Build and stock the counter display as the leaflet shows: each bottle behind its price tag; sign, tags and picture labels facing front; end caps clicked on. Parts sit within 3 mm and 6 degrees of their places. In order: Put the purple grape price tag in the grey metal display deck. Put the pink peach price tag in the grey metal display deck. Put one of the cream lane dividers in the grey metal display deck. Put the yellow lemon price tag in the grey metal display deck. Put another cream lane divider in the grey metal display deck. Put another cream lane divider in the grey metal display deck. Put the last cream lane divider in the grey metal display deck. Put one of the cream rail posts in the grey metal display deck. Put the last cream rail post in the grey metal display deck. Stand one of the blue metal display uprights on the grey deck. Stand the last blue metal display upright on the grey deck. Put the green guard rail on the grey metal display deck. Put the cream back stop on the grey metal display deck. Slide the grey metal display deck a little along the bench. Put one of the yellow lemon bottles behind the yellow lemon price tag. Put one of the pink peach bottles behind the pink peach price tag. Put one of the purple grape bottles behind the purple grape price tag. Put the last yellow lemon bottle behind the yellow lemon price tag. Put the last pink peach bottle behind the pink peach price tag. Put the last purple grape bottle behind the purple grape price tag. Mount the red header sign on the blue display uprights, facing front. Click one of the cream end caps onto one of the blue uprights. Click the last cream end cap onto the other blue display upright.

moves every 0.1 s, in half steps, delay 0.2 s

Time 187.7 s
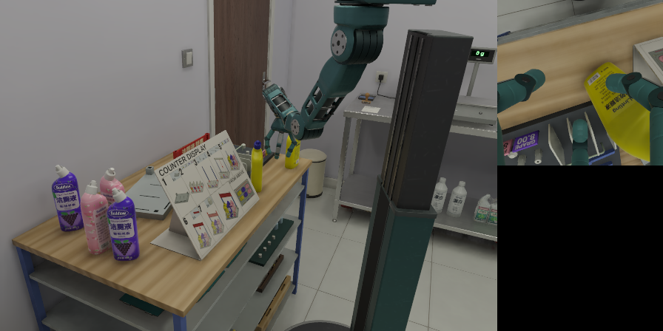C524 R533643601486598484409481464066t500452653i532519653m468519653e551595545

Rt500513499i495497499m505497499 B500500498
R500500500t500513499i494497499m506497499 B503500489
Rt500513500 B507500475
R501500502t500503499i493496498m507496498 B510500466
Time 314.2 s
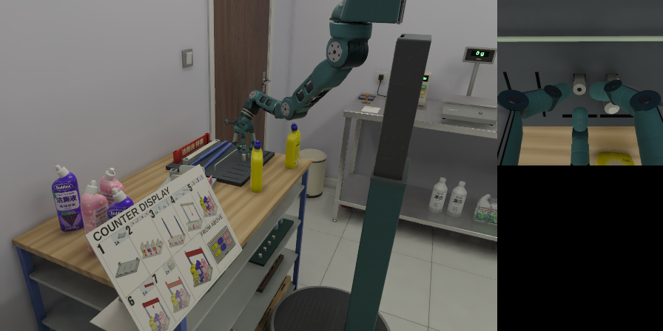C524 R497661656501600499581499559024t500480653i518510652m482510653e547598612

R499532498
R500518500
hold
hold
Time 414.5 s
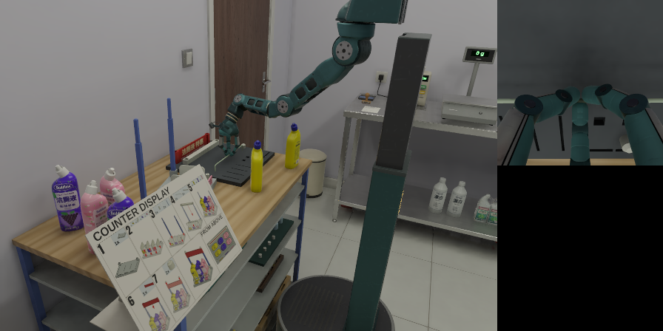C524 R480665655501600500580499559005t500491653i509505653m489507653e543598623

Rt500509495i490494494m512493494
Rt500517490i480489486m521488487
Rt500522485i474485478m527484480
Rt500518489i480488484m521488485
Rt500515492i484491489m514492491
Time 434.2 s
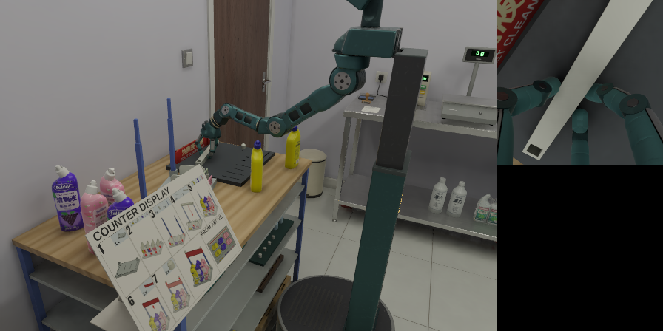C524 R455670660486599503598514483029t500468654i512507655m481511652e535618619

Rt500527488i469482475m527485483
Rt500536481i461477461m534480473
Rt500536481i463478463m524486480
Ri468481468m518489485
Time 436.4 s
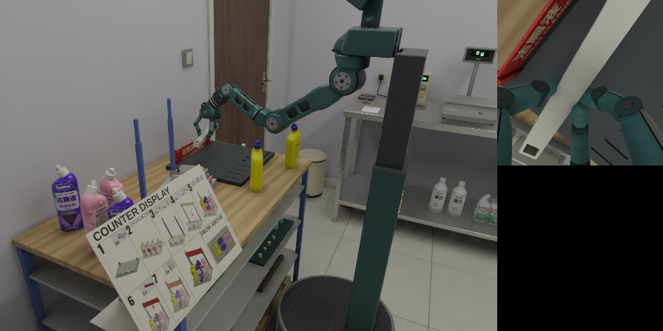C524 R454644658486599502598515484014t500467653i505503652m494503646e532615620

R498400485501498502500i473477471m513486487
R499416487501498502500i473477472m513486488
R501434490i473477472m513486488
R501464495i474477472m513486488
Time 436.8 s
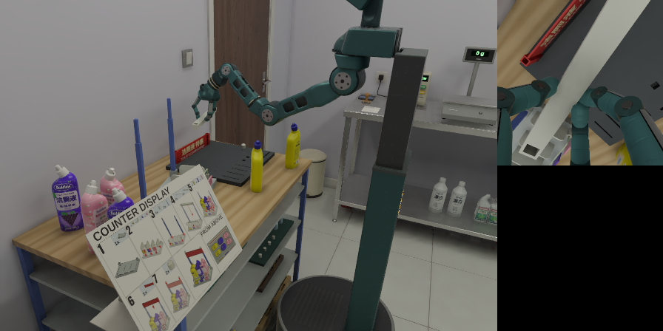C524 R454622654484599503598516485014t500467653i505503652m494503646e527607622

R499486498i474477472m512486488
Ri474477472m512486489
Ri474476472m512486489
Ri475476473m511486489
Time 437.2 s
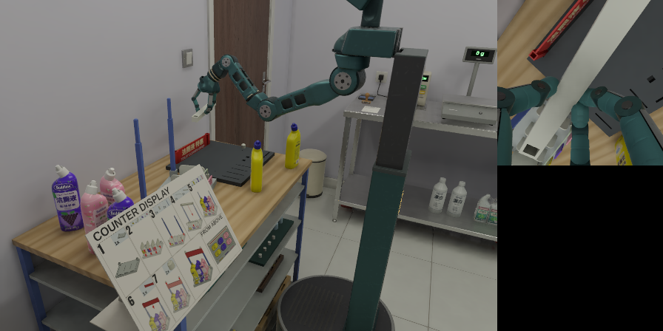C524 R454616653485599503598516485014t500467653i505503652m494503646e524603623

R500492500i475476473m511486490e500494500
R500480500t500539480i475476473m511486490e500482500
R500466500i475476473m511486490e502468499
R502456499i475476473m510486490e500458500
R502444499i476476473m510486490e498452501
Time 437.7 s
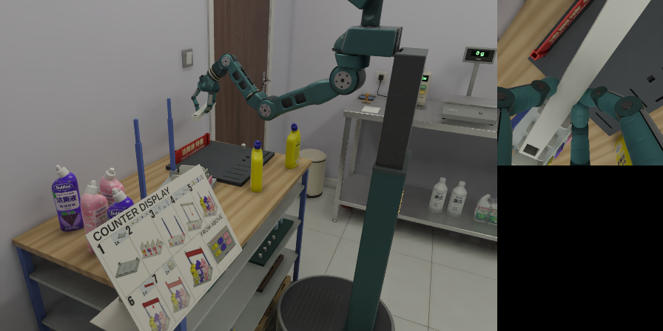C524 R454614653485599503598516485014t500467653i505503652m494503646e524601623

R502448499t500539479i476476473m510485490e498454501
R500454500i476476473m509485490e500456500
R500460500i476475474m509485491e502458499
R500454500i476475474m509485491e500456500
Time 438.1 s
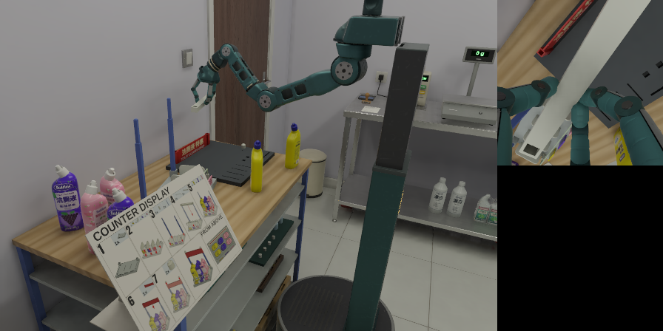C524 R454604653484599503598516485014t500467653i505503652m494503646e524591623

R500456500i477475474m509485491e500458500
R500456500i477475474m508485491e500460500
R500462500i477475474m508485491e502462499
R500458500i477475474m508485491e502460499
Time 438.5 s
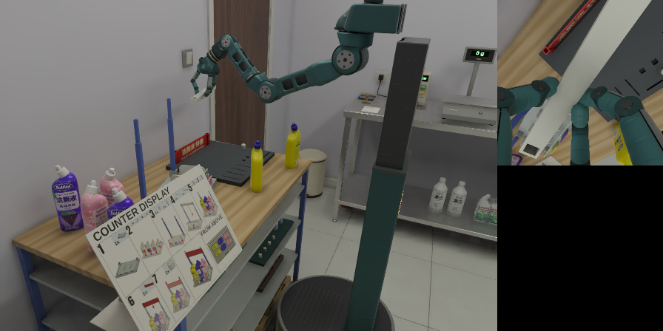C524 R454595653485599503598516485014t500467653i505503652m494503646e524582623

R500460500i478475475m507485492e502460499
R500458500i478475475m507485492e500460500
R502462499i478474475m507485492e502464499
R500462500i478474475m507485492e502464499
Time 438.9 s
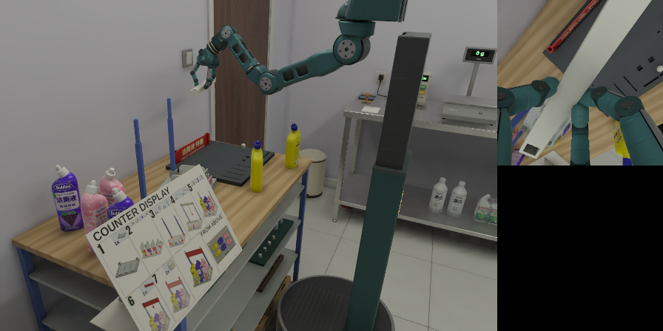C524 R454586653485599503598516485014t500467653i505503652m494503646e524574623

R500468500i479474475m506485492e503466498
R500480500t500539479i479474476m506485493e503476498
Ri479474476m506485493
Ri479474476m505485493
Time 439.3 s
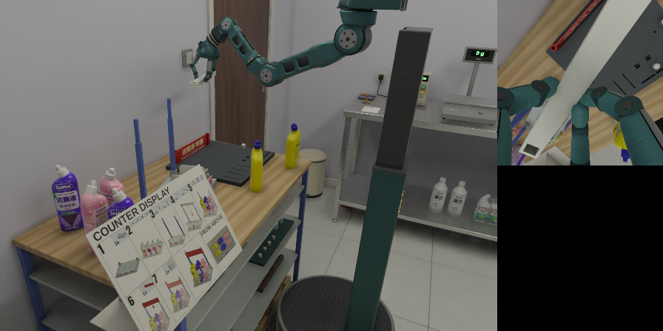C524 R454579653485599503598516485014t500467653i505503652m494503646e524566623

Ri479474476m505485493
Ri479474476m505484493
Ri479474476m505484493
Ri479474476m505484493 B499500502
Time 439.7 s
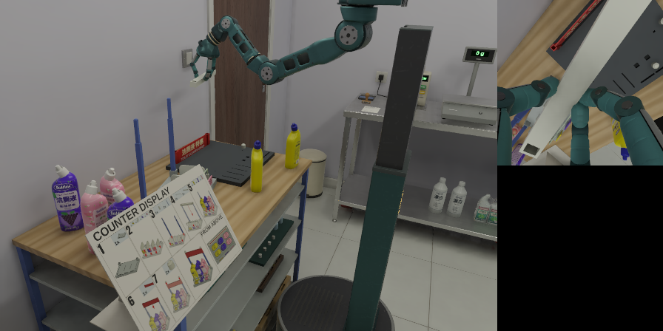C524 R454578653485599503598516485014t500467653i505503652m494503646e524565623

Rt500539478i480474476m504484493 B495500510
Ri480474476m504484493 B489500522
R503498496i480474476m504484493 B483499535
Ri480474477m504483493 B477499546
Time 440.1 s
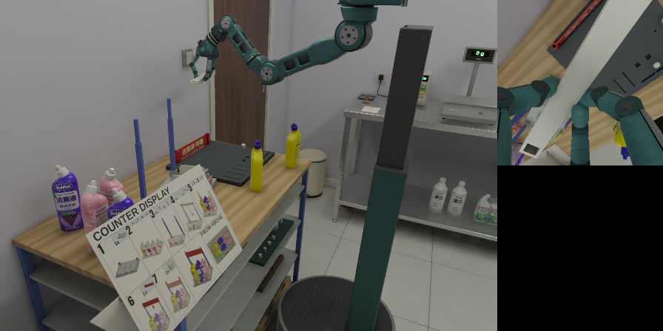C524 R453579651485599502598515487014t500467652i505503652m494503646e525565622

R504494491i480475477m504483493 B471499556
Ri480475477m503483493 B467498565
R503496497i480475477m503483493 B464497574
Ri480475477m503483493 B461497579
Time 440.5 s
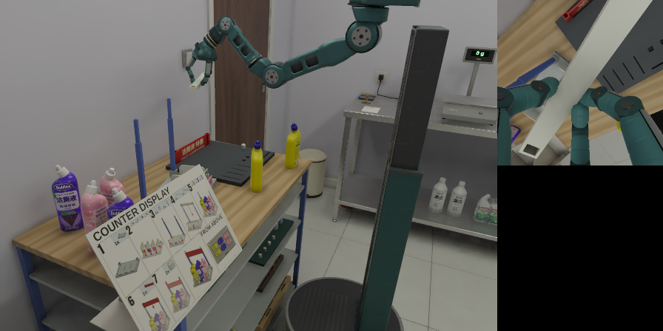C524 R454579630485599501599515498014t500467652i505503652m494503646e528565608

Ri480475477m503483494 B458497580
R502498500i480475477m503483494 B457497582
R504496499500498502500i480475477m503483494 B458497582
Ri480475477m503483494 B459497581
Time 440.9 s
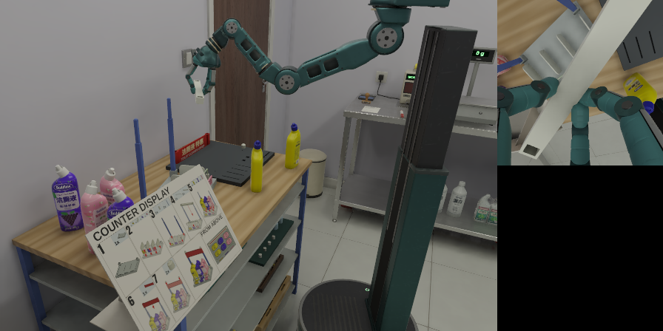C524 R462579584485599497596515522014t500467652i505503652m494503646e537565585

Ri480475477m503483493 B461497576
R498502504i480475477m503483493 B464497571
Ri480475477m503483493 B468498562
Ri480475478m503483494 B473498552
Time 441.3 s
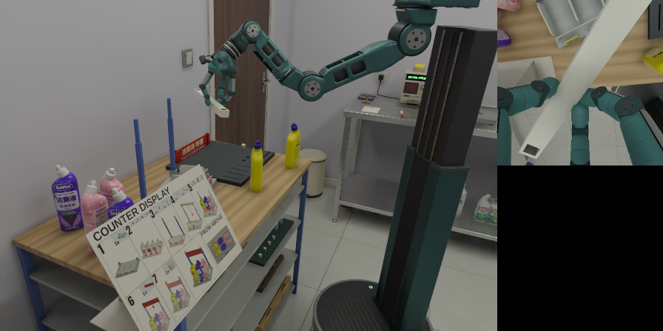C524 R480578545485599493588516544014t500467652i505503652m494504646e553565563

Ri480475478m503483494 B478498542
R497500504i480475478m503483494 B484499531
Ri480475477m503483493 B490499518
R493502504i480475477m503483493 B496499508
